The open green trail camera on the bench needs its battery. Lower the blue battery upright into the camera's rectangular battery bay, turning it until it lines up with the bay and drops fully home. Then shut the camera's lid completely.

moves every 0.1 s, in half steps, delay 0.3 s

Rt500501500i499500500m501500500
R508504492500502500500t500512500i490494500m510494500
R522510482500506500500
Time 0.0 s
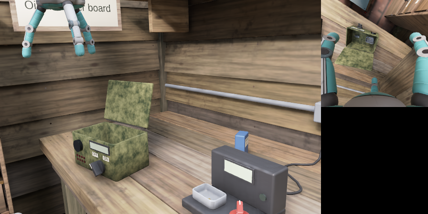C513 R437497440500600500443500582185t500394679i591553679m409553679e431441334

R541516469500512500500t500510499i491495499m509495499
R557526459500516500500t500507499i491495499m509495499
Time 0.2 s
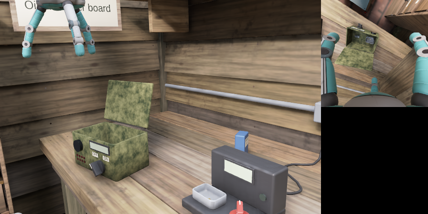C513 R438497440500600500443500582185t500395679i590552679m410552679e431441334

R567532453502518500500t500506500i490494500m510494500
R575538450502520500500t500506500i490494500m510494500
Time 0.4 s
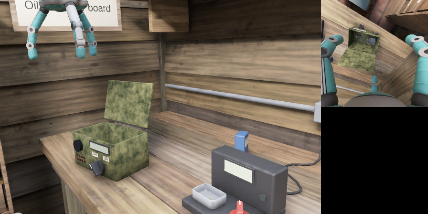C513 R442500436500600500447500585167t500407679i581547679m419547679e433440330

R579540452500522500500t500506500i489494500m511494500
R579544456500522500500t500507500i490494500m510494500
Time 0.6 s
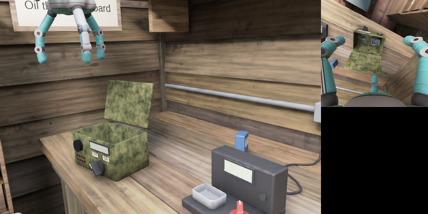C513 R450503431500600501453499588155t500411679i575543679m425543679e434439325

R579544462500522498500t500508500i490494500m510494500
R581548466500522498500t500508500i490494500m510494500
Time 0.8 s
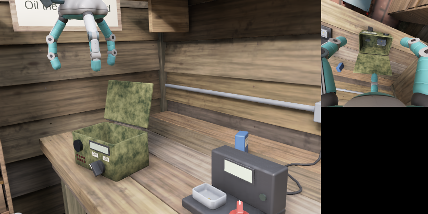C513 R456507427499600501459499591146t500414679i570541679m430541679e435438322

R583550472500522498500t500509500i490494500m510494500
R585548478500522498500t500509500i490494500m510494500
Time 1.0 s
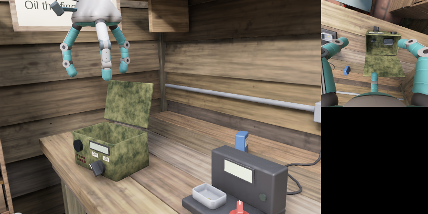C513 R465512423499600502467498594134t500418679i564537679m436537679e436438319

R584552484500522498500t500509500i490494500m510494500
R586552492502520498500t500509500i490494500m510494500
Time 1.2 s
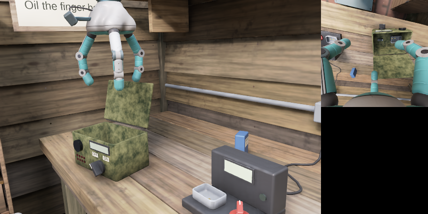C513 R477519418499600502477498597118t500425679i556533679m444533679e437438318

R588550500502520498500t500511500i491495500m509495500
R588550506500522498500t500512500i496498500m504498500
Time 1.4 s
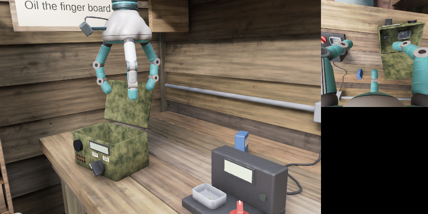C513 R484523417499600502483498599108t500429679i552530679m448530679e438438319

R586548514500522498500t500512500i496498500m503498500
R586544520502522498500t500511500i498499500m502499500
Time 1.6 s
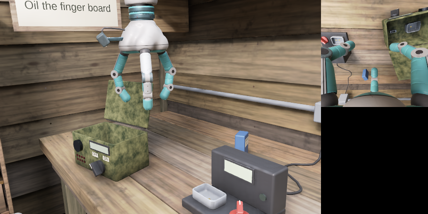C513 R494529416499600503491497600095t500435679i546527679m454527679e440439322

R587540528502522498500t500507499i487493497m513493497
R587538532502522498500t500504500i499500500m501499500
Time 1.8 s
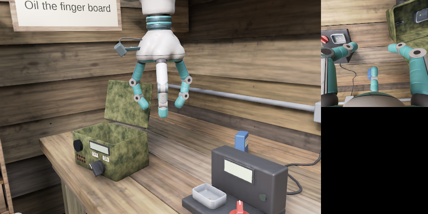C513 R503534417500600502500498600085t500443679i543525679m457525679e443440328

R587536536502522498500t500510498i489494497m511494497
R587532540502522498500t500501500i506503501m495503501
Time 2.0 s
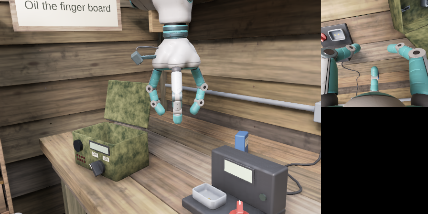C513 R513539420500600503508497600078t500450679i541524679m458524679e448443334

R587528544502520498500
R585522548502520498500i507504502
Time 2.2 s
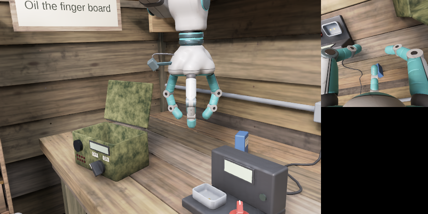C513 R525544424500600503519497598068t500454678i536521678m463521678e457448344

R585518550502522498500t500498501
R583516550502522498500
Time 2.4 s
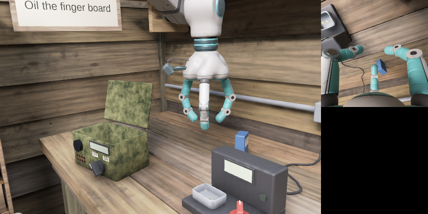C513 R535548429500600503526497596070t500454678i538522678m462522678e463454350

R577510546502518498500
R567508541502516498500
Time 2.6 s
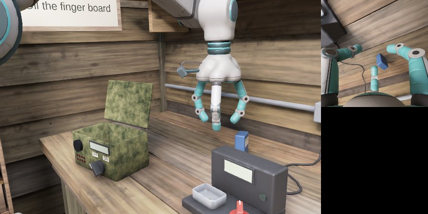C513 R544550435501600503535496594075t500453678i541524679m460523678e470461357

R553504535502514498500
R537504525502510498500
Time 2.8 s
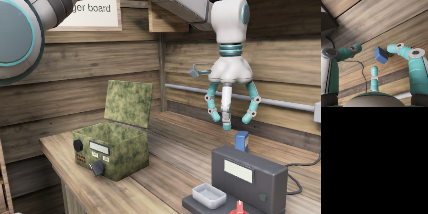C513 R551551439501600504540496592076t500452679i541524679m459524678e473465360

R522500514
R508500506500502498500
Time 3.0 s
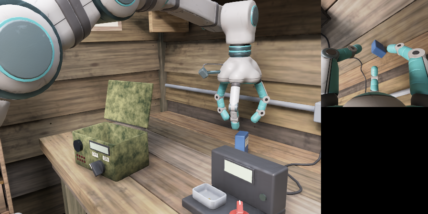C513 R558552443502600504546496589076t500452679i541524679m459524678e478474366

hold
hold
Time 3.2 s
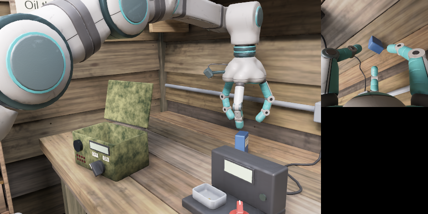C513 R562552445502600504548495587076t500452679i541524679m459524678e482480369

hold
R496512500502498500500t500512500i490494500m510494500
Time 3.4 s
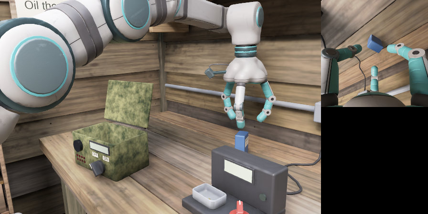C513 R562552446503600504549495587076t500452679i541524679m459524678e482482370

R494526498502496500500t500508498i490494497m509495498
R494536498500494500500t500504500i497498500m502498500
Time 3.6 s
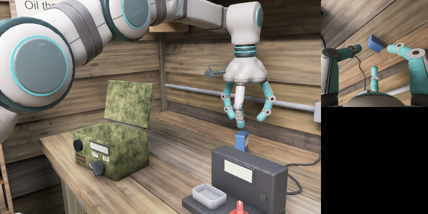C513 R562552446503600504549495587076t500452679i541524679m459524678e482482370

R494540498t500504500i496498500m503498500
R494536498500498500500t500508498i491495497m509495497
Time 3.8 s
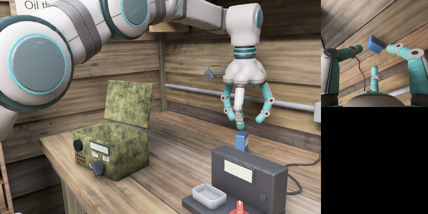C513 R562554446503600505548495588065t500458679i537522679m463521679e482481369

R496530498t500520492i475485488m525486488
R498524500t500502499i497498499m503499499
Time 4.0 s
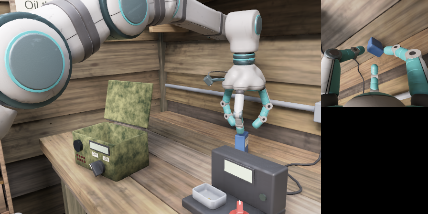C513 R561558445503600504546495589060t500460678i534520678m466520678e482481369

R500516500t500509497i490494496m510494496
Rt500490505i512508507m489508507
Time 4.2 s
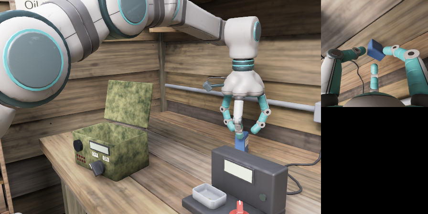C513 R561562445503600504546495589047t500466677i528516677m471516676e481481369

Rt500492504i512508506m488508507
Rt500490504i513509506m487509507
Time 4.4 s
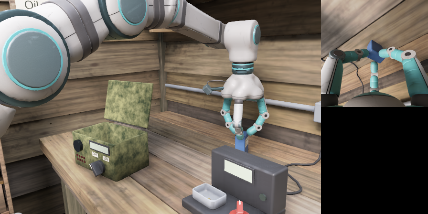C513 R561564445503600505545494589034t500471675i522512674m477512674e481481369

Rt500498501i504503501m496503501
Ri498499499m502499499
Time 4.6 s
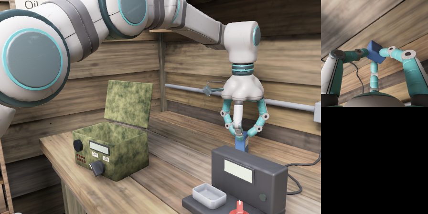C513 R560565445503600505546495589048t500466678i529517678m471517678e481481369

hold
R500500500t500513500i488493499m512492499
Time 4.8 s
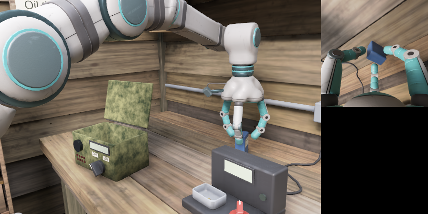C513 R560565445503600505546495589058t500463679i534520680m466520681e481481369

Rm512493499
Rt500513499i489493499m512493499
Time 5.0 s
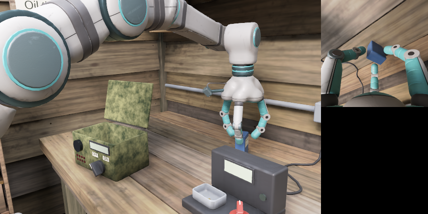C513 R561565445503600505546495589055t500464679i533519679m467519680e481481369

Rt500501499i495497499m506497499
Rt500506497i494496496m506496496
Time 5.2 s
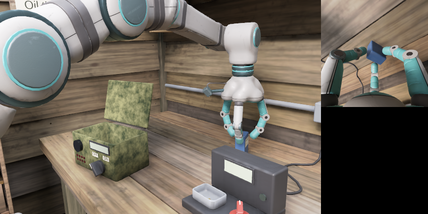C513 R561565445503600505546495589037t500473680i525515679m475514679e481481369

Rt500515493i483490490m517490490
Rt500524488i473485482m527485482
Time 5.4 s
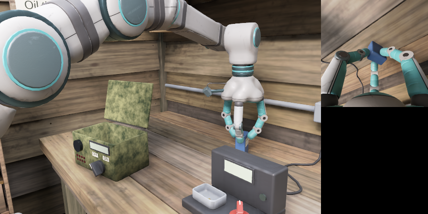C513 R561565445503600505546495589033t500475680i523514680m477513680e481481369

Rt500524486i471484480m529484480
Rt500522487i471483480m528485481
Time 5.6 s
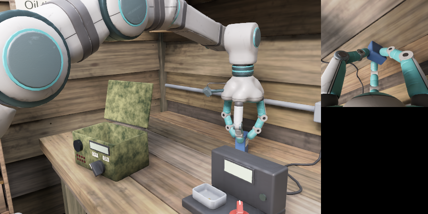C513 R561565445503600505546495589032t500475679i523513679m478512679e481481369

hold
Rt500521488
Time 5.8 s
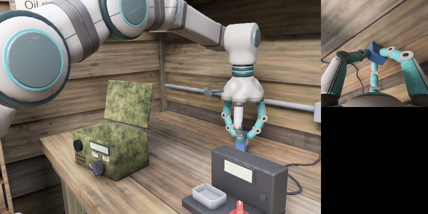C513 R561565445503600504546495589028t500478678i522513678m479511678e481481369

Rm528485481
hold
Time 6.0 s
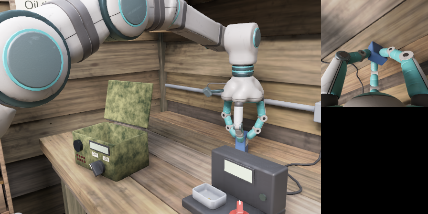C513 R561565445503600504546495589028t500478678i522513678m479512678e481481369

hold
hold
R500496500
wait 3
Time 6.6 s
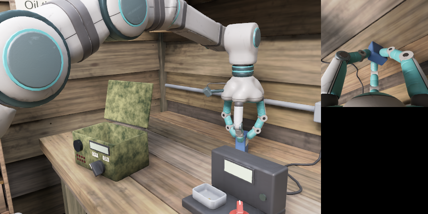C513 R561565445503600504546495589028t500478678i522513678m479512678e481481369

R488484492m529486481
R474468481500498500500
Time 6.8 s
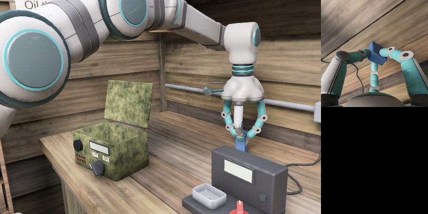C513 R561565445503600505546495589028t500478678i522513678m479512678e481481369

R457454471500490500500
R441454461498482500500
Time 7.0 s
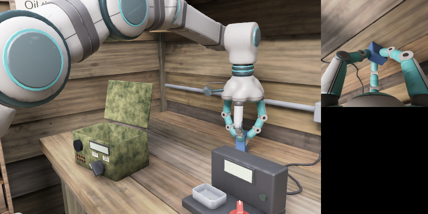C513 R560565445503600504546495589028t500478678i522513678m479512678e481481369

R429448454500474500500
R421448452500468500500
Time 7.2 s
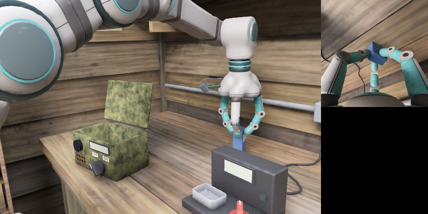C513 R557560443503600505544495590028t500478678i522513678m479512678e479476367

R417450454498466500500
R415452456498466500500
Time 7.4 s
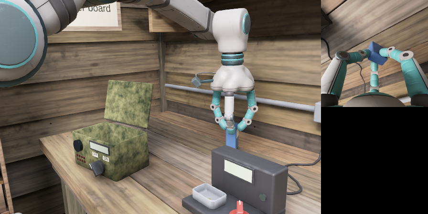C513 R547554436502600505533494594028t500478678i522513678m479512678e471463358

R413454458498466500500
R411454462498466502500
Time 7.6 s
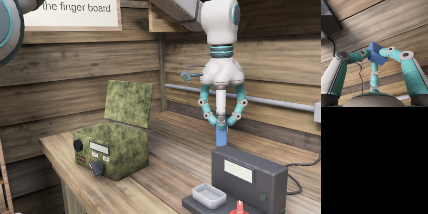C513 R538548431503600505521494598028t500478678i522513678m479512678e464455351

R409456468498466502500
R407456474498466502500
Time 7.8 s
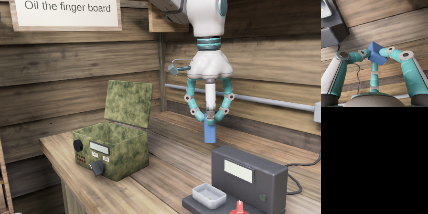C513 R528543427503600506508494600028t500478678i522513678m479512678e457449344

R402458480498466502500
R402460488498466500500t500520489i470484480m529487481
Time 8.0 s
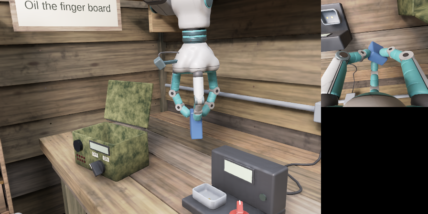C513 R521540424502600506498494600028t500478678i522513678m479512678e454447341

R400462498498466500500
R400464508500466502500
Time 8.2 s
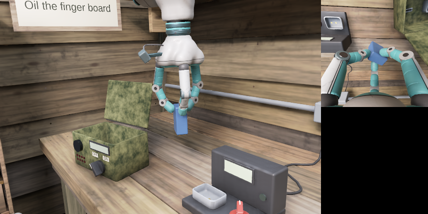C513 R508534420501600506482495598028t500478678i522513678m479512678e446442331

R401470522500466502500
R401476534498466502500
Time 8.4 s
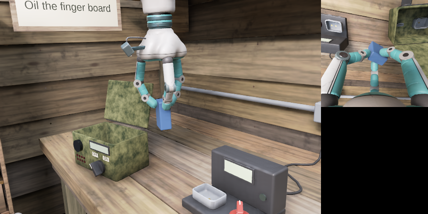C513 R496530420501600505469495595028t500478678i522513678m479512678e442440326

R405484546500466502500
R411490556500466502500
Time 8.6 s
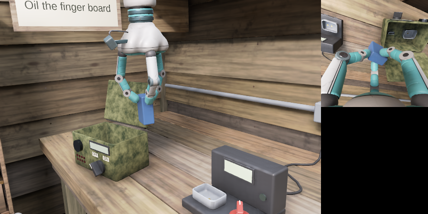C513 R488527421500600506460495591028t500478678i522513678m479512678e440440324

R419500566500466502500
R426504572502468500500
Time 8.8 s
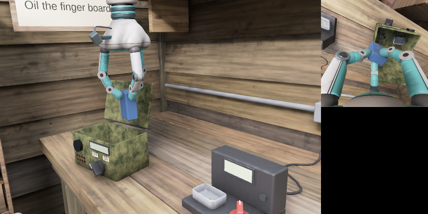C513 R477525425500600505448495585028t500478678i522513678m479512678e438439323

R438508569502472500500
R453510561502476502500
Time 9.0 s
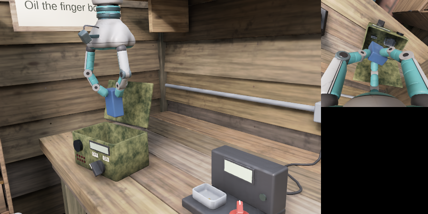C513 R465525434499600505435496576028t500478678i522513678m479512678e437440328

R467510545502482502500
R479508530502488502500
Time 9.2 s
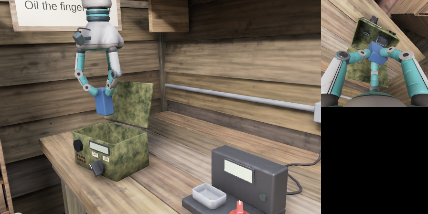C513 R458526441499600505427496568028t500478678i522513678m479512678e436442334

R490502516
R498500506500498500500
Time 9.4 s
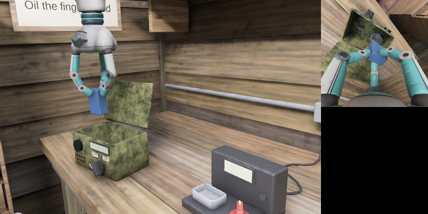C513 R455527446498600505423496563028t500478678i522513678m479512678e436443337

R500498500m530488481
hold
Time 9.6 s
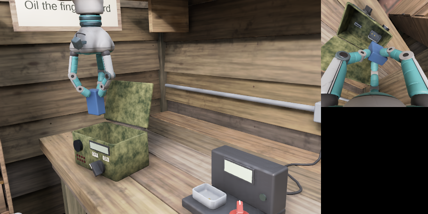C513 R453528448498600505420495560028t500478678i522513678m479512678e435444340

hold
hold
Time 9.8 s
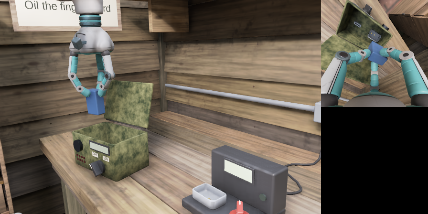C513 R453527449498600505420495560028t500478678i522513678m479512678e435444341

R502518498502502502500i469484479
R502540496502506502500
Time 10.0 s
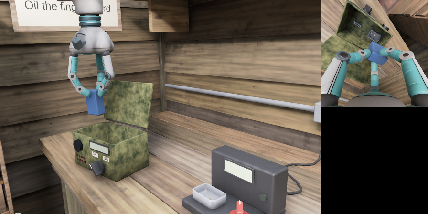C513 R453527449498600505420495560028t500478678i522513678m480512678e435444341

R502560496502508500500
R502570496504508500500
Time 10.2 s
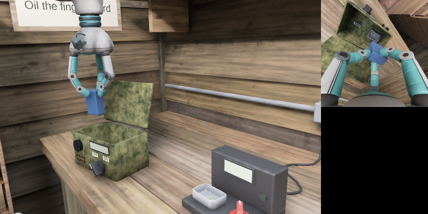C513 R453528449498600505420495560028t500478678i522513678m480512678e435444341

R500574496
R500568498502502500500
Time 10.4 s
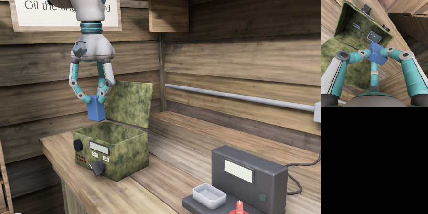C513 R453536448497600506422494563028t500478678i522513678m479512678e435445341

R500558500t501519490i468484479
R500544500
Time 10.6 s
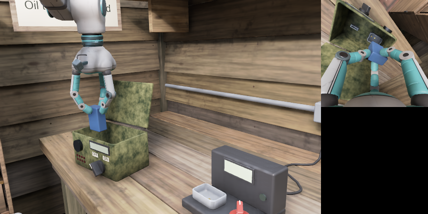C513 R453542448497600507424493564028t500478678i522513678m479512678e435445341

R500534500
R500528500
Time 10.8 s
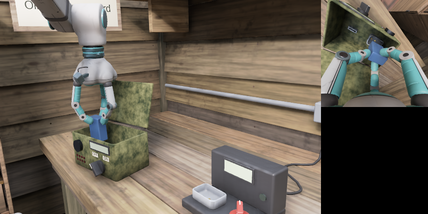C513 R453551448497600507424493564028t500478678i522513678m479512678e435446343

R500524500
R500522500
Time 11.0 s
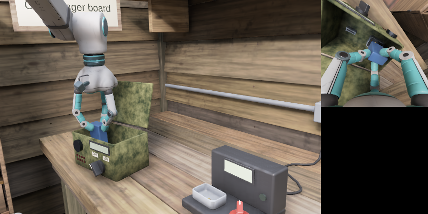C513 R453555448497600507424493564028t500478678i522513678m479512678e435447345

R500520500
R500514500
